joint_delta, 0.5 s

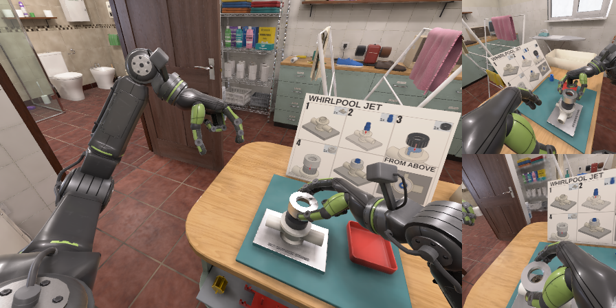R joints 50 19 -41 119 -133 77 -104, 444 69 147, -12 73 -67, 99 16 0, 52, tips 15 14 124, 24 81 125, 6 82 125, -9 41 57, -21 41 52. L joints 57 55 -10 98 105 -99 16, 425 273 250, -24 -48 -84, -84 54 -7, 76, tips 15 -2 124, 24 -92 126, 6 -92 125, -10 -40 66, -22 -39 60. Torso joints 352. Base. Camera 98 48 489, 71 43 -56, 52 -85 0

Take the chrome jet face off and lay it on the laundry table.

R473623619587594540504485t503538489i498478496m500479494r499501499l500501499 L582423372483500480361501t500500500i500500500m500500500r500500500l500500500 B500500500
